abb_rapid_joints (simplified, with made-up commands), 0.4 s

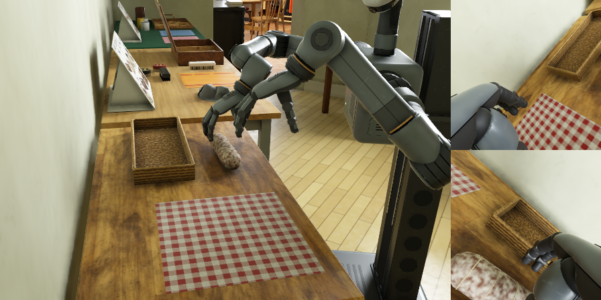R joints 93 31 -72 91 -115 73 -119, 517 140 83, 0 -1 -100, 93 36 0, 74, tips 17 2 124, 28 93 125, 6 93 125, -17 93 121. L joints -22 74 64 126 90 -97 18, 383 471 239, 0 0 -100, -100 0 0, 96, tips 17 13 122, 29 -106 123, 6 -107 125, -18 -107 121. Torso joints 495. Base. Camera 369 1390 578, 11 -91 -40, -99 -12 1
T_ROB_R: MoveAbsJ [92.9,31.3,-71.7,90.6,-115.2,73.1,-119.0], v10, fine, tool0;
T_ROB_R: g_MoveTo 74.3;
T_ROB_R: Set_thumb [17.0,1.9,124.0];
T_ROB_R: Set_index [27.7,92.6,125.1];
T_ROB_R: Set_middle [5.6,92.9,124.6];
T_ROB_R: Set_ring [-16.7,93.3,121.1];
T_ROB_L: MoveAbsJ [-22.2,74.0,63.5,126.4,90.3,-96.8,18.3], v10, fine, tool0;
T_ROB_L: g_MoveTo 96.0;
T_ROB_L: Set_thumb [16.9,12.7,121.9];
T_ROB_L: Set_index [29.1,-106.0,123.5];
T_ROB_L: Set_middle [5.6,-107.0,124.6];
T_ROB_L: Set_ring [-18.0,-107.0,121.0];
Set_torso [495.2];
Set_base [0.0,0.0,0.0];

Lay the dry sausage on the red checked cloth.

T_ROB_R: MoveAbsJ [92.2,31.0,-72.0,90.3,-115.5,71.7,-120.0], v20, fine, tool0;
T_ROB_R: g_MoveTo 76.1;
T_ROB_R: Set_thumb [17.1,0.6,124.0];
T_ROB_R: Set_index [27.7,93.3,125.1];
T_ROB_R: Set_middle [5.6,93.2,124.6];
T_ROB_R: Set_ring [-17.0,93.0,121.1];
